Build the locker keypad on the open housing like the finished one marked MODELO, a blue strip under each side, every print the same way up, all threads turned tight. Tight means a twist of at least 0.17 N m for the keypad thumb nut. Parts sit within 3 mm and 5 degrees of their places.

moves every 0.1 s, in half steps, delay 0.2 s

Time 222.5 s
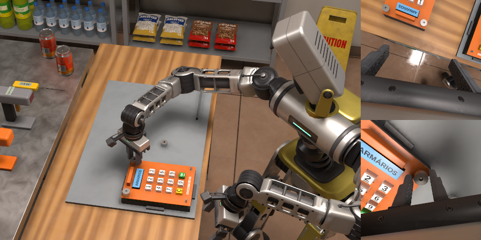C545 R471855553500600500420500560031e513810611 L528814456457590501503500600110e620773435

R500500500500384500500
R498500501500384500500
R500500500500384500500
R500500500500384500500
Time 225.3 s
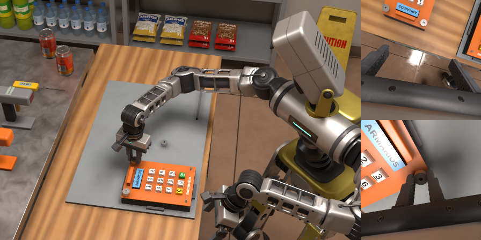C545 R471855553500600500413500549023e513810611 L528814456457590501503500600110e620773435

R499500498500616500500
R499500498500618500500
R500500500500618500500
R500500500500616500500
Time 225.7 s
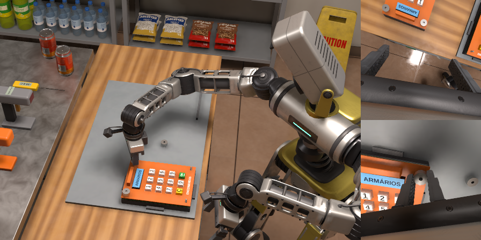C545 R471855553500600500483500599023e513812610 L528814456457590501503500600110e620773435

R500500500500616500500
R500500500500616500500
R500500500500616500500
R500500500500618500500
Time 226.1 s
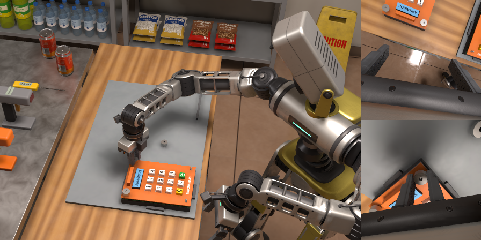C545 R471855553500600500566500575023e513814610 L528814456457590501503500600110e620773435

R500500500500616500500
R500500500500604500500
R500500500500584500500
R500500500500548500500
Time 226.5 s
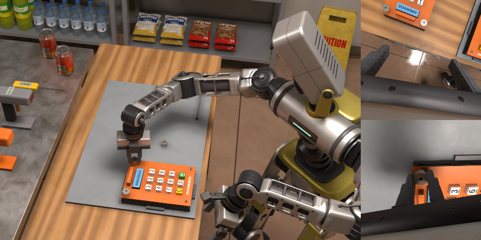C545 R471855553500600500600500498023e514816609 L528814456457590501503500600110e620773435

R500500500500516500500
hold
hold
R500500500500490500510
